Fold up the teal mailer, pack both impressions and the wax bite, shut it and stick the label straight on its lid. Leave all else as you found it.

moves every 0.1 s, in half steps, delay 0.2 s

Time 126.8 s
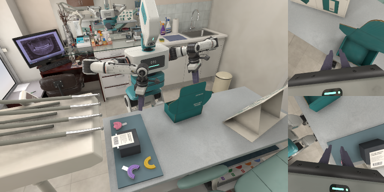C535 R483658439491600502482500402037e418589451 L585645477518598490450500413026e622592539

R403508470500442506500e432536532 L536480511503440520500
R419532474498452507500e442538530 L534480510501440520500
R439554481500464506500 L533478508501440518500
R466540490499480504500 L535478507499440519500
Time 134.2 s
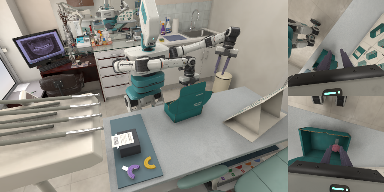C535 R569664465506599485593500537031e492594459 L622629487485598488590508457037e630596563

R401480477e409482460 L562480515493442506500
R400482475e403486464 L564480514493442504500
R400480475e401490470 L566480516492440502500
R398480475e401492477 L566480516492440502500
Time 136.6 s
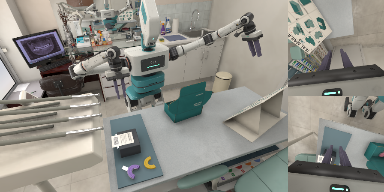C535 R458636438506599485593500537026e389603466 L693607508546587480490527596037e629593572

B496500489
B493500481
B490500473
L498498499 B488500465
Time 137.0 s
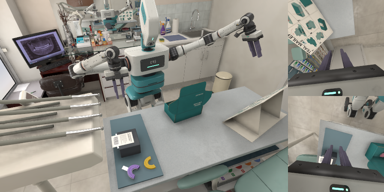C535 R455636440505599485594501535026e388603468 L692608504545587479492527596037e629593570

R498500501 B486501458
L499500496 B483501452
L499500498 B481501445
B479501439
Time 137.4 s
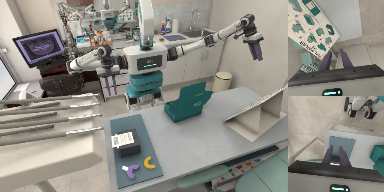C535 R442636448504599485597500526026e378603484 L684607490543587475502527596037e628593561

B477501434
L500500500 B476502430
R499500502 B475502426
L499500498 B473502423
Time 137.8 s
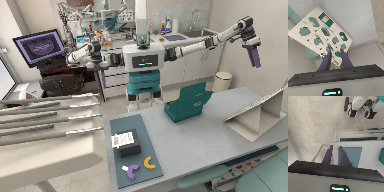C535 R418636472501599484600500505026e364603516 L663607462537587467521527594037e624593545

B472502420
B472502418
R500500500500502500500 B472502418
B472502418
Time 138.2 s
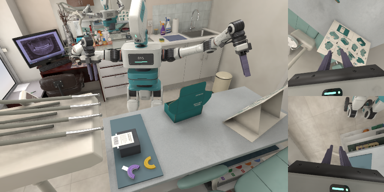C535 R397636504497599485598500481026e355603559 L633607436528587459543527586037e614593527

B472502418
B472502419
B472502421
B473502424
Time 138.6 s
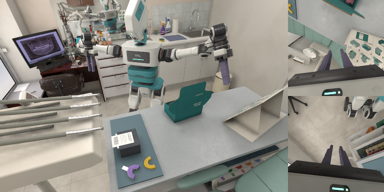C535 R384636542493599486590500457026e357603605 L595607417517587453563527573037e600593509

B475502428
B477502432
R501500498 B479501437
L502500499 B480501443
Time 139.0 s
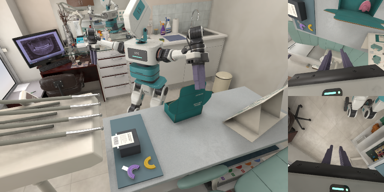C535 R381636574490599487579500439026e369603647 L563607409507587451576527559037e584593498

B482501449
B485501455
L502502499 B487500462
R499500498 B489500469
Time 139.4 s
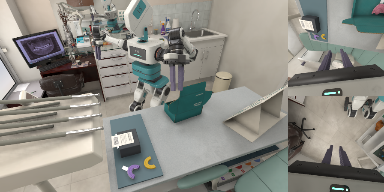C535 R384636605488599489566500425026e385603676 L531607408497587450586527542037e569593491

R499500498500498500500 L502500501 B492500477
B495500485
L503500497 B498500493
R499500498 L502500499 B503500499
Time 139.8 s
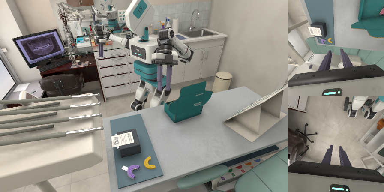C535 R387636617487599490560500420026e396603691 L517607409493587451590527535037e561593489

L500500500 B511500504
B520500507
B530500510
B539501513
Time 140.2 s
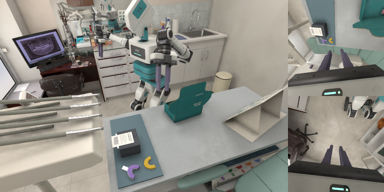C535 R385636616487599490560500420026e395603691 L515607408493587450590527535037e560593488

B546501516
B553501518
B559501520
B563501521
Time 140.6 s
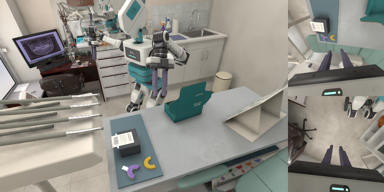C535 R374636602487599490563500422026e380603676 L511607398494587450588527538037e553593479

L501502498 B566501522
B568501523
B568502523
B567502523
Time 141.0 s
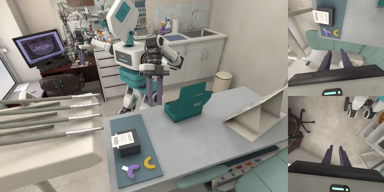C535 R352636571488599489568500427026e356603649 L503607378498587450585527544037e541593464

B565501522
B561501521
B556501519
L499500502 B550501517
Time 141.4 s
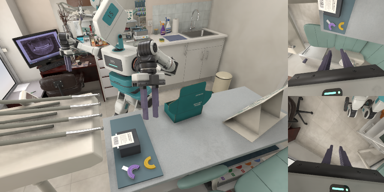C535 R333636541489599489573500432026e332603619 L498607359502587450582527550037e529593447

B543501514
B534500511
L502498501 B525500509
B516500506
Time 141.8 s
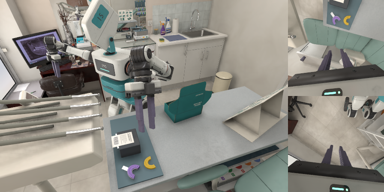C535 R322636521490599488576500435026e315603595 L494607346504587450580527554037e521593433

B507500502
hold
hold
hold
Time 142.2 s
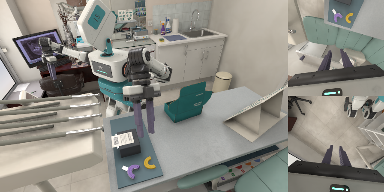C535 R318636512490599488577500437026e309603586 L494607341505587451579527555037e518593428

hold
L485540514507496502500
L472580528514492505500
L467598533523488510500
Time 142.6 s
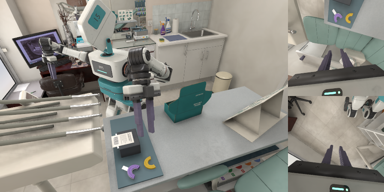C535 R318636513490599488577500437026e309603586 L493608341505587451579527555037e518593429

L465598538533482514500
L463596541538480517500
L463594539538480517500
L462594535536480519500
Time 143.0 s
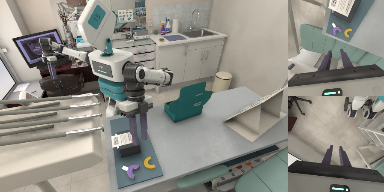C535 R318636513490599488577500437026e309603586 L486629349502595469570521568037e520599427

L457592532535480522500
L450590522533480522500e479518485
L442586509531480523500
L436578494529482523500
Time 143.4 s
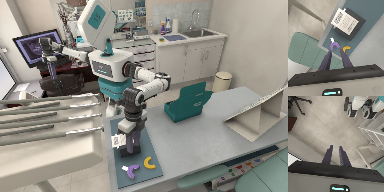C535 R318636513490599488577500437026e309603586 L477650357490599495556510582037e517604424

L438570483524484521500
L459542486514490513500
L486514495
hold
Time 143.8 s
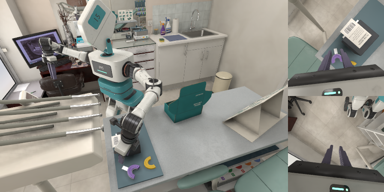C535 R318636513490599488577500437026e309603586 L465665355476596512545501589037e505609418

hold
hold
hold
L500498500
hold
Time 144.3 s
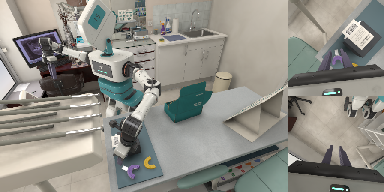C535 R318636513490599488577500437026e309603586 L463666355473596513543500590037e504609417

hold
hold
L500530500
L498560501500498500500
L498574499500496500500
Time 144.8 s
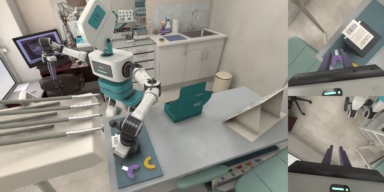C535 R318636513490599488577500437026e309603586 L463666355474596513543500590037e504609417

L498568499
L500552500
L500534500
L500516500
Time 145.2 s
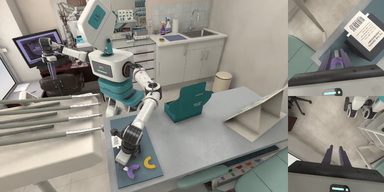C535 R318636513490599488577500437026e309603586 L463680355473596513542500591037e505615417

L500504500
L500504500500500500478
hold
hold
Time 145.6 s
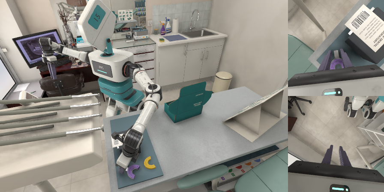C535 R318636513490599488577500437026e309603586 L463684355473596512542500591037e505616417

hold
hold
hold
L499486498500500500495
L499458498
